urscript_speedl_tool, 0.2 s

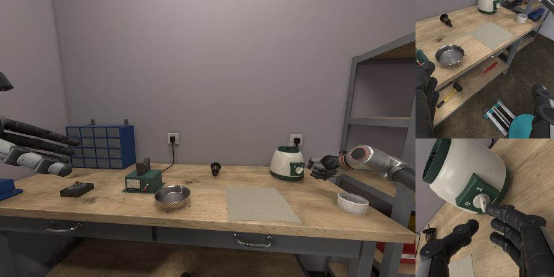R 519 262 712, -19 50 85, 71 66 -23, 16, tips 0 -17 145, 23 10 145, 0 16 147, -23 13 146. L -269 78 271, 66 51 55, 64 0 -77, 126, tips 0 76 145, 23 -74 147, 0 -74 147, -23 -74 147. Base. Camera 373, 0 15 99, 100 0 0

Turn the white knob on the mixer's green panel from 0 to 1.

speedl(in_tool([0.018, -0.039, -0.182, -0.33, -0.30, 0.05]), a=5) # right
rq_move(159) # right
set_thumb([0.000, -0.056, 0.001]) # right
set_index([0.000, 0.059, 0.001]) # right
set_middle([0.000, 0.057, -0.001]) # right
set_ring([0.000, 0.063, 0.002]) # right
speedl(in_tool([0.000, 0.000, 0.000, 0.00, 0.00, 0.00]), a=5) # left
rq_move(0) # left
set_thumb([0.000, 0.000, 0.000]) # left
set_index([0.000, 0.000, 0.000]) # left
set_middle([0.000, 0.000, 0.000]) # left
set_ring([0.000, 0.000, 0.000]) # left
set_base([0.000, 0.000, 0.00])
